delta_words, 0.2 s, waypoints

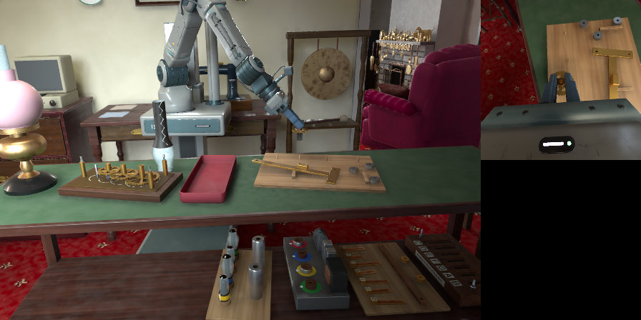R 176 275 1096, 67 73 -12, -17 0 -99, 13. Base. Camera 398, -1 33 94, 100 3 0

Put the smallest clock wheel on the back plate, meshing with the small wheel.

R left 19 up 39 near 7 cw 2 close 13 B500500500
